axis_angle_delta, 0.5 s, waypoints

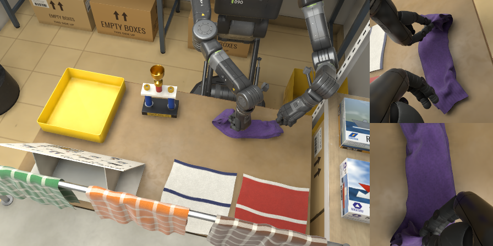R 529 -12 51, -44 -54 -72, 45 56 -70, 0, tips 15 43 125, 24 51 126, 7 52 127, -10 43 56, -22 42 51. L 527 210 86, -7 20 -98, -32 92 21, 32, tips 15 -23 124, 23 -70 126, 6 -70 125, -10 -41 66, -21 -39 60. Base. Camera 1293 -112 1173, -53 -7 -84, -14 99 1

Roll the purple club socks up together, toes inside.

right position: 0.9 1.2 -1.5; rotation: 0.68 -0.73 -0.01 0.8; thumb: 0.4 3.3 -1.8; index: -0.5 -1.6 -0.8; middle: -0.3 -1.9 -1.1; ring: 0.0 0.0 0.0; little: 0.1 0.0 0.0
left position: 0.0 0.0 0.0; gripper: 3.2; thumb: 0.0 0.1 0.0; index: 0.0 0.0 0.0; middle: 0.0 -0.1 0.0; ring: 0.0 0.0 -0.1; little: 0.0 0.0 0.0
base: 0.0 0.0 0.0
